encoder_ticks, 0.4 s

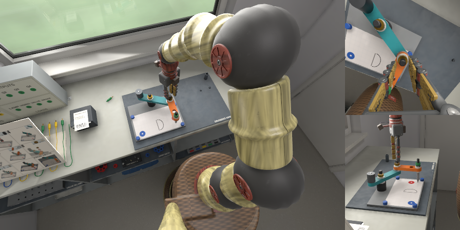R joints -17 3 32 100 0 44 157, 508 149 170, -1 0 -100, 64 -77 0, 32. Torso joints 255. Camera 40 187 875, 44 -5 -90, -10 -99 0
1852,2086,2415,3186,2049,2554,3836,32,255

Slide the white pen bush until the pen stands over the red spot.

1844,2000,2410,3258,2048,2573,3844,41,255
